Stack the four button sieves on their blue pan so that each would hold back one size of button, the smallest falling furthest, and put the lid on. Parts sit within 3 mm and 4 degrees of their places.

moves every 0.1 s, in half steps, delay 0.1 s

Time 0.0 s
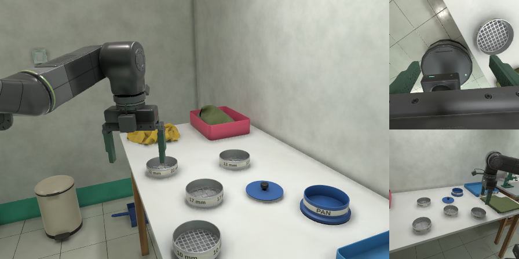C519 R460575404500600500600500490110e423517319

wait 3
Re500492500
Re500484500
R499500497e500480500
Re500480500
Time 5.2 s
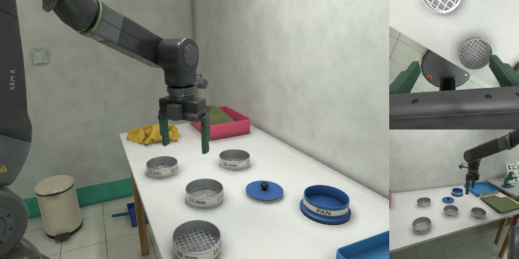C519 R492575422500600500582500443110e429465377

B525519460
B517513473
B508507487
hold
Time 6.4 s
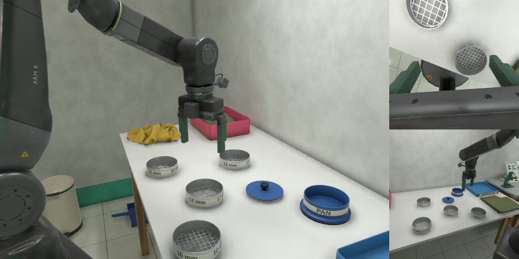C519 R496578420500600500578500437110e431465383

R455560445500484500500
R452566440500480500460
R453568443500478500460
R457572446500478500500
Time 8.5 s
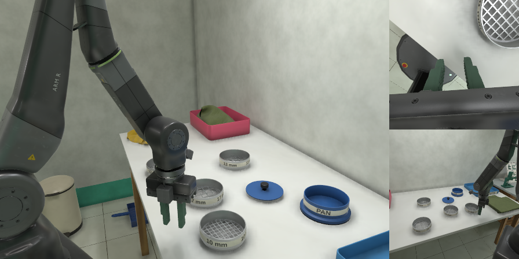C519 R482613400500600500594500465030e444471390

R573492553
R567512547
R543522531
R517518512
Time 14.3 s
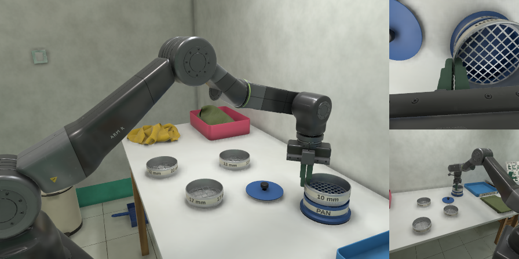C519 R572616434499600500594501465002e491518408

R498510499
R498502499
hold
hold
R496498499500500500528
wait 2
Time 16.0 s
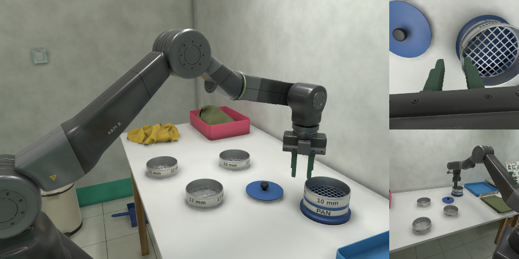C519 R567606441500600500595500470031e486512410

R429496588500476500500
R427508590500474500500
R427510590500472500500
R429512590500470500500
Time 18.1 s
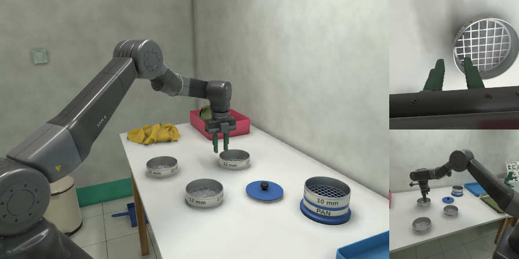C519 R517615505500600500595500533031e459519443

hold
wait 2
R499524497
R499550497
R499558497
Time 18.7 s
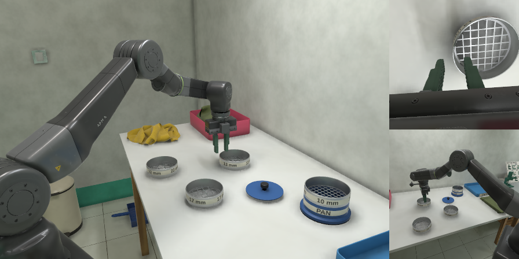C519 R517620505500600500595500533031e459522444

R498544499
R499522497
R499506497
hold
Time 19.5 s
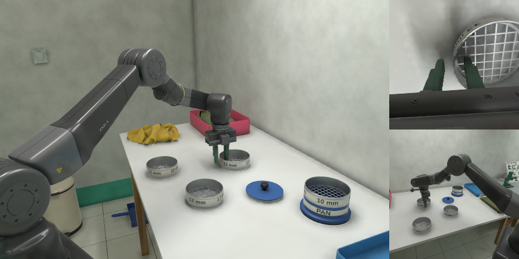C519 R517627505500600500595500533016e460525445

hold
hold
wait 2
R502470492
R510444482
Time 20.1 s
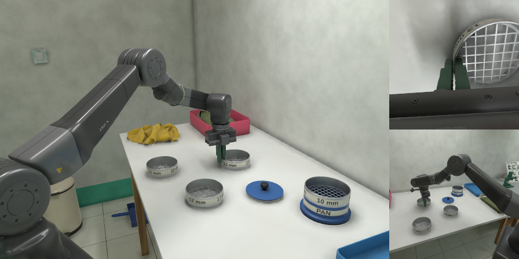C519 R517625504499600499595501533004e460524445

R530430459503508499500
R548436436501514498500
R562446419500520500500
R566460412500524500500
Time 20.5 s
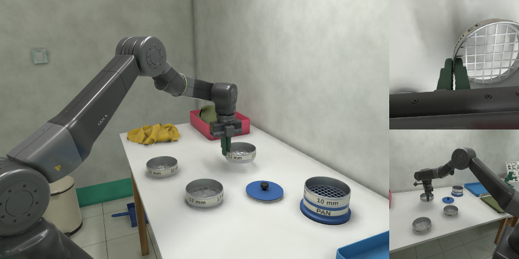C519 R524613495500600500597500526004e464514436

R567468410500526500500
R567470410500528500500
R567470410498530499500
R567470410499530497500
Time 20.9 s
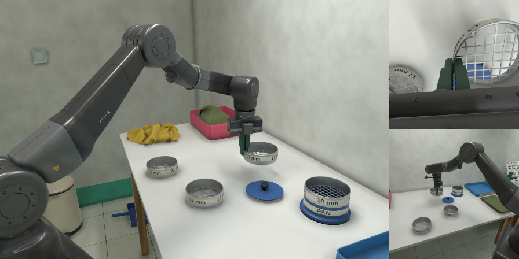C519 R541606474499600500600501503004e471509426

R567470410501530498500
R567472410500530500500
R567472410500528500500
R565476410498526499500
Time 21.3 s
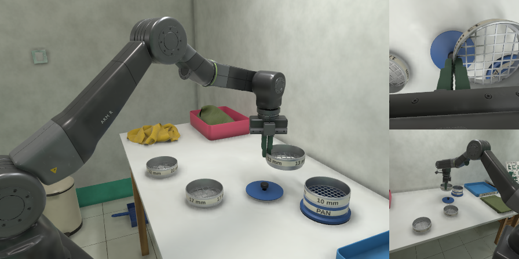C519 R556600455499600500598501481004e479508416

R567482410499524497500
R564490414501522498500
R553498429501516498500
R536504447498510499500
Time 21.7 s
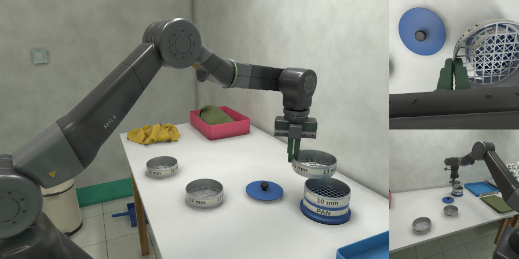C519 R568598438500600501594501467004e486510407

R518504472498504499500
R505500491
hold
hold
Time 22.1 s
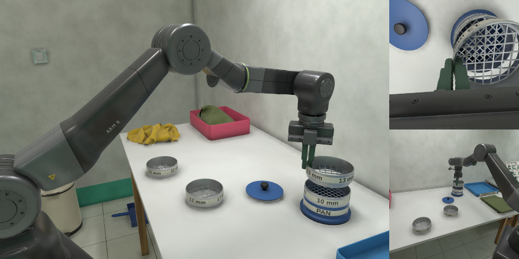C519 R572599433500600500593500464004e488512406

hold
hold
R496496501
R495496503
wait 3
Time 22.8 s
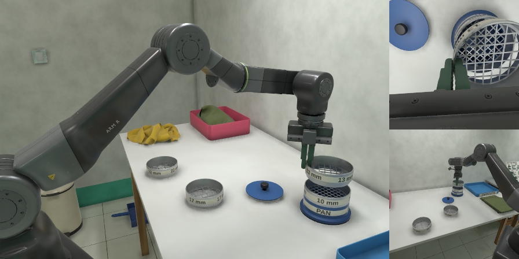C519 R572599434500600500593500465004e488512406

R498514499
R500530500
R500536500
R498530499
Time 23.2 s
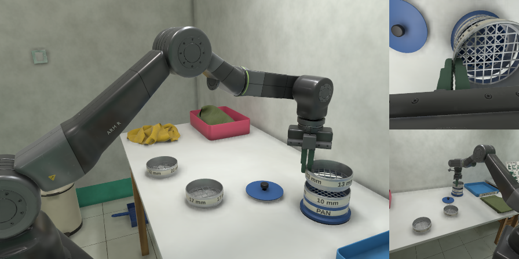C519 R572606434499600500593501465004e489514407

R498524499
R498518499
R498510499
hold
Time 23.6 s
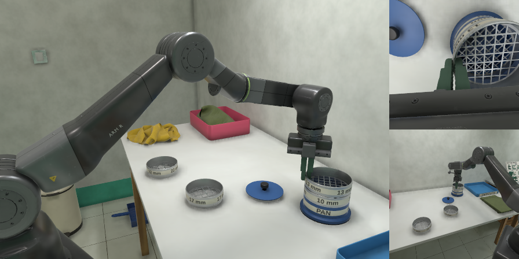C519 R572609434500600500593500464004e490516407

hold
R496498501500500500527
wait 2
R498498499
hold
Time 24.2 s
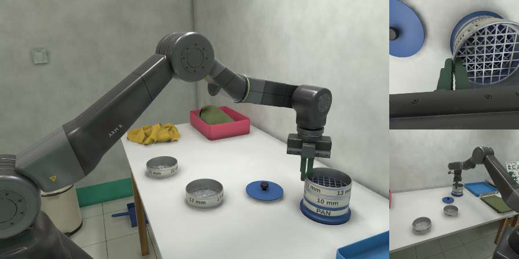C519 R572609434500600500593500465031e490516407

hold
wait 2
R496470499
R494438500
R477410505
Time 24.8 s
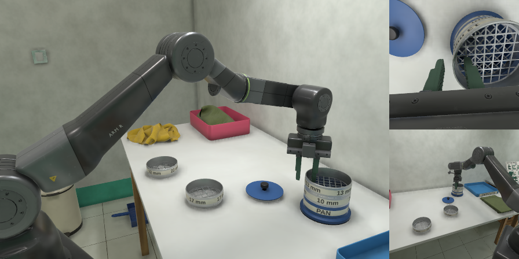C519 R572603434500600500593500465031e489513406

R456408511
R427434518
R402472525
R388498529
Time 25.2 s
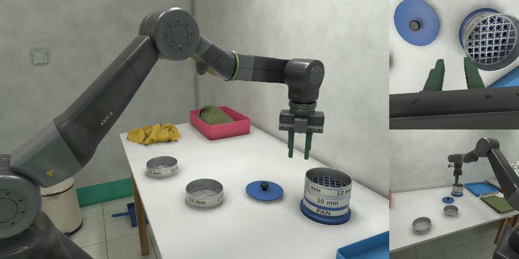C519 R558590437500600500593500464031e477498406

R388512529
R388520529
R388524529
R388524527
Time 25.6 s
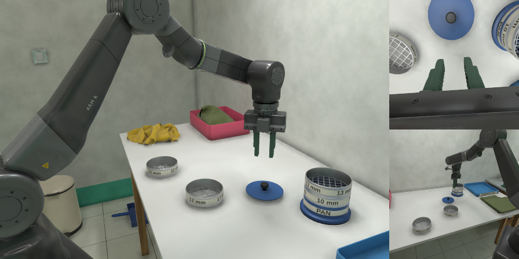C519 R534594444500600500593500464031e463488407

R390526527
R390526527
R390526527
R390526527
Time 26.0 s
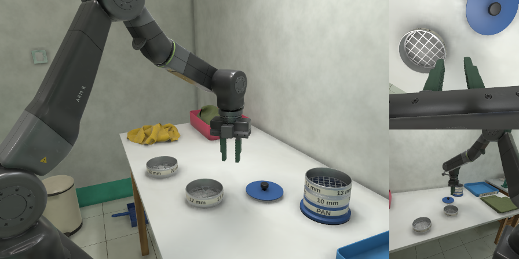C519 R514599449500600500593500464031e452482410

R393530526
R397538525
R404546523
R432552516
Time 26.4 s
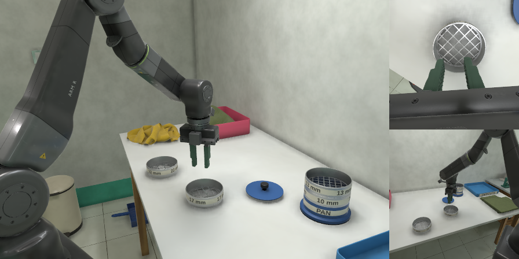C519 R489608455500600500593500465031e442481414

R461548509
R487528502
R496508499
R499498497
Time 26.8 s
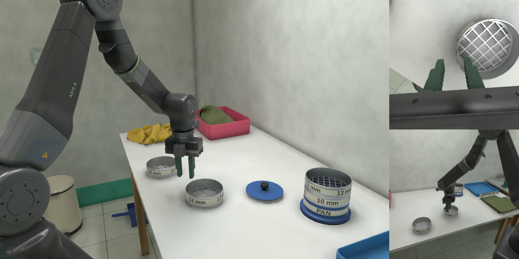C519 R484615456500600500593500464031e442483418

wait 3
R501500498
hold
R501498498
R501498498
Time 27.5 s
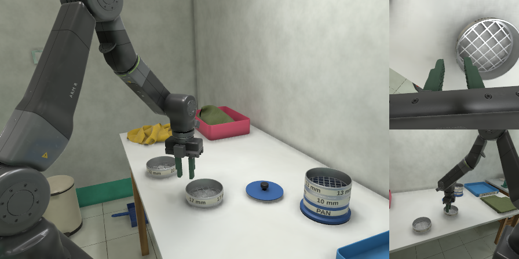C519 R485615456500600500593500465031e442483418

hold
hold
R499524496
R501550492
R502556494
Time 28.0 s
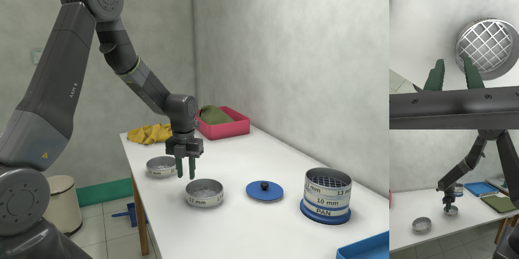C519 R485619456500600500594500465031e444486421

R501544498
R499524497
R499508497
hold
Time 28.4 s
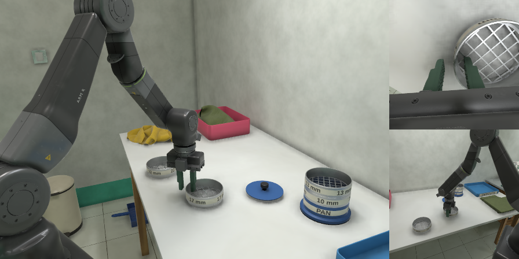C519 R485627455500600500593500465031e446490424

R500498500500500500470
hold
hold
R499500497
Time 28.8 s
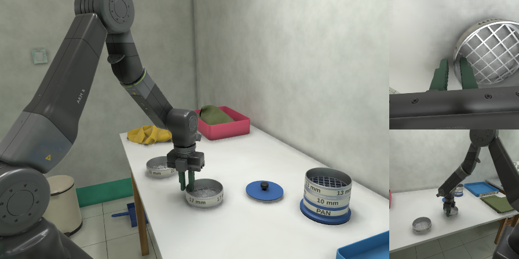C519 R485627456500600500593500465003e447490425

hold
hold
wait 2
R501472498
R506444496
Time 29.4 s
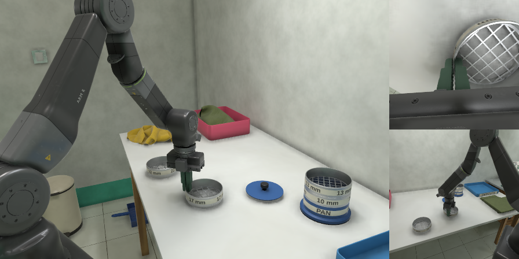C519 R485623455499600500594500465003e446489423

R526420492
R549412486
R569418482
R583432477
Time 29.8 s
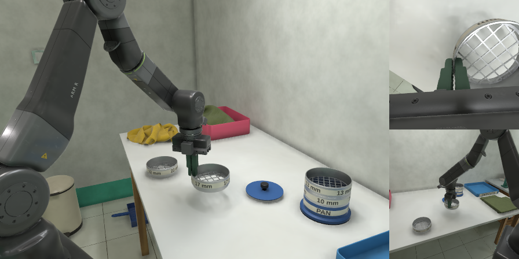C519 R497606453499600500593501464003e445482414

R592446475
R597450475501500498500
R597454475
R597456473
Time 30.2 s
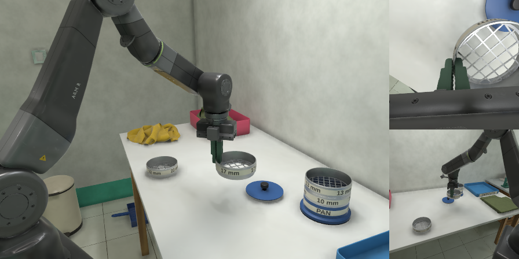C519 R515597448499600500593501465003e453482408

R599460473
R601466474
R602474472
R602480472
